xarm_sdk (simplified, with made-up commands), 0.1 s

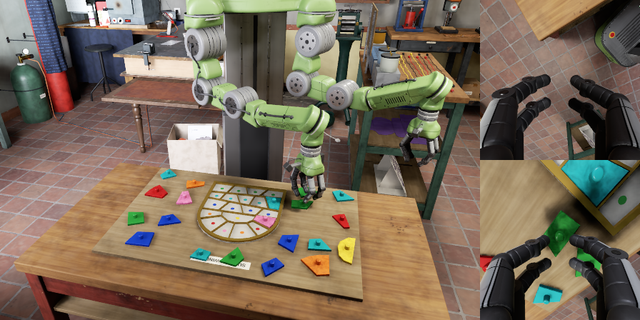R 476 94 50, 0 0 -100, -92 -40 0, 25, tips 18 -21 147, 18 21 147, -18 21 146, -18 -21 147. L 393 492 107, 0 -1 -100, -77 -64 0, 26, tips 18 21 147, 18 -21 147, -18 -21 147, -18 21 147. Base. Camera 1410 -205 716, -87 8 -49, 10 99 -1
right.set_servo_cartesian([475.8, 93.9, 49.6, 180.0, 0.0, -66.5])
right.set_gripper_position(171)
right.move_thumb(18.4, -20.7, 146.7)
right.move_index(18.4, 20.6, 146.5)
right.move_middle(-18.4, 20.6, 146.4)
right.move_ring(-18.4, -20.8, 146.7)
left.set_servo_cartesian([393.3, 491.6, 106.6, 179.7, -0.2, -50.0])
left.set_gripper_position(173)
left.move_thumb(18.4, 21.0, 146.6)
left.move_index(18.4, -20.6, 146.7)
left.move_middle(-18.4, -20.6, 146.7)
left.move_ring(-18.4, 20.6, 146.6)
base.move(0.0, 0.0, 0.0)

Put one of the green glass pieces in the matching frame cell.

right.set_servo_cartesian([475.4, 94.6, 43.9, 180.1, 0.0, -66.6])
right.set_gripper_position(144)
right.move_thumb(18.4, -17.7, 146.7)
right.move_index(18.4, 17.6, 146.5)
right.move_middle(-18.4, 18.6, 146.4)
right.move_ring(-18.4, -17.8, 146.7)
left.set_servo_cartesian([393.5, 492.2, 106.2, 179.7, -0.2, -50.0])
left.set_gripper_position(175)
left.move_thumb(18.4, 20.8, 147.1)
left.move_index(18.4, -21.0, 146.8)
left.move_middle(-18.4, -21.0, 146.8)
left.move_ring(-18.4, 21.3, 146.7)
base.move(0.2, -0.1, 0.0)
